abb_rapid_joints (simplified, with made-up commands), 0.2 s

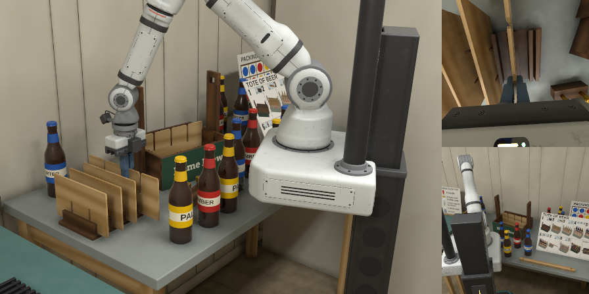R joints -12 42 114 -1 24 35, 529 98 117, -1 -1 -100, -39 -92 1, 5. Torso joints 602. Base. Camera -63 1393 733, 23 -91 -35, -97 -25 2
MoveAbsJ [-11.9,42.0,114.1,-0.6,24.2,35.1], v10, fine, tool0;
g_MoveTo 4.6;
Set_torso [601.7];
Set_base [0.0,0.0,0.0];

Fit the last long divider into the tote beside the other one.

MoveAbsJ [-12.0,40.6,114.5,-0.6,25.3,35.3], v50, fine, tool0;
g_MoveTo 0.0;
Set_base [-0.2,0.0,0.0];
